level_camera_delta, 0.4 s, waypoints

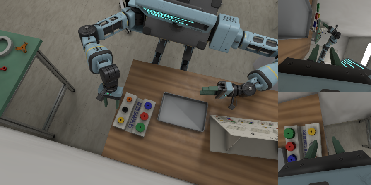R -171 905 293, -9 91 -40, -98 0 21, 48. L 294 880 355, -100 1 0, -1 -100 0, 36. Base. Camera 1792, -3 93 37, 100 3 0

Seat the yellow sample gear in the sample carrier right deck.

R483487524501500500500 L500500500500500500500 B500500500
